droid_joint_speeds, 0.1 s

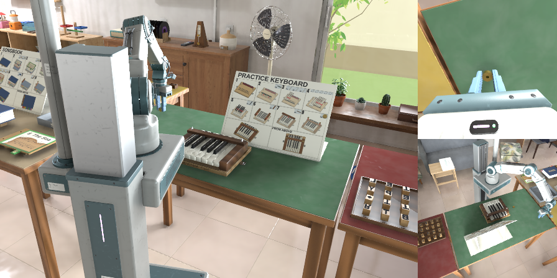R joints -19 64 -14 67 16 52 26, 697 124 813, 0 0 -100, -41 -91 0, 23. Torso joints 540. Base. Camera -880 -396 1431, 89 16 -43, 18 -98 2

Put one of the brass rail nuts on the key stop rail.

[0.05, -0.59, 0.06, 0.41, -0.19, 0.13, -0.47, 1.00, -0.001, 0.000, 0.000, 0.00]
